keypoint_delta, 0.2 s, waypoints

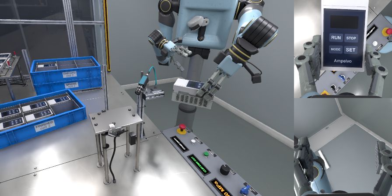R 210 240 837, 67 41 -62, 2 82 57, 100. L 215 250 537, -43 89 17, 38 0 93, 68. Camera 1486, 2 47 88, 100 -5 0

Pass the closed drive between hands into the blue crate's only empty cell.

R498488491522498518490509498 L501499500494499491502499510
